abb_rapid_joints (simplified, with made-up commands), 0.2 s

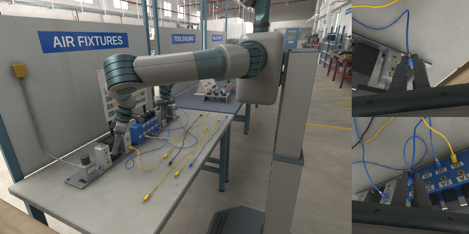R joints 80 17 -101 98 -119 89 -57, 630 -64 976, 28 -21 -94, 60 80 0, 13. L joints 93 52 -121 105 -119 64 -78, 635 394 960, 28 21 -94, -60 80 -1, 13. Torso joints 857. Base. Camera -47 1017 1448, 44 -83 -35, -89 -45 -5
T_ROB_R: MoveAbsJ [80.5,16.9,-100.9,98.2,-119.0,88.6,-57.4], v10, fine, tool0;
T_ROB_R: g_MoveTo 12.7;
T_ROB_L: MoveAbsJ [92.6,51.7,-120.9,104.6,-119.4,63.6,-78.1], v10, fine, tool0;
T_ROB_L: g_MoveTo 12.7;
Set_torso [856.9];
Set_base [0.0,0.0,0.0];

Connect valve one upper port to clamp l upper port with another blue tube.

T_ROB_R: MoveAbsJ [81.3,14.9,-101.8,98.0,-120.4,85.1,-65.6], v150, fine, tool0;
T_ROB_R: g_MoveTo 0.0;
T_ROB_L: MoveAbsJ [93.5,48.0,-121.9,107.0,-120.5,61.4,-82.4], v300, fine, tool0;
T_ROB_L: g_MoveTo 0.0;
Set_torso [854.4];
Set_base [-0.1,0.0,0.0];
